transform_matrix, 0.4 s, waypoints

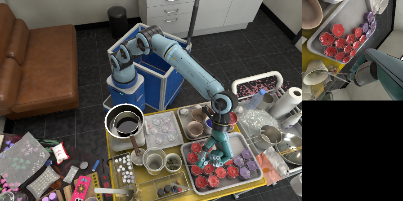R 686 746 1016, 86 -21 -46, -15 76 -63, 0, tips 19 47 148, 20 61 149, 7 54 74, -12 51 67, -26 50 61. Camera 979 690 1784, -48 -29 -83, -53 85 0
matrix: -0.489 -0.149 0.860 0.686 -0.609 0.764 -0.214 0.746 -0.625 -0.628 -0.464 1.016; gripper: 0.000; thumb: 0.019 0.047 0.148; index: 0.020 0.061 0.149; middle: 0.007 0.054 0.074; ring: -0.012 0.051 0.067; little: -0.026 0.050 0.061

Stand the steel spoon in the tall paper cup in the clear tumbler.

matrix: -0.409 -0.216 0.886 0.671 -0.694 0.705 -0.148 0.747 -0.592 -0.676 -0.439 1.013; thumb: 0.023 0.065 0.141; index: 0.022 0.048 0.145; middle: 0.007 0.053 0.075; ring: -0.012 0.051 0.066
